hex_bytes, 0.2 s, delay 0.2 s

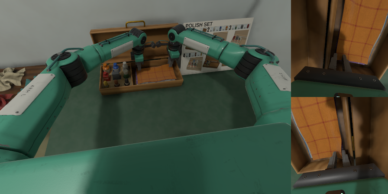R 162 583 620, 0 100 1, -14 -1 99, 18. L -42 586 591, -1 100 -1, 15 0 -99, 17. Base. Head -8 58. Camera 1414, 0 85 53, 100 0 0

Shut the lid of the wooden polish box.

8178007F8800800800D747EB803802800800800D8C800800800800800
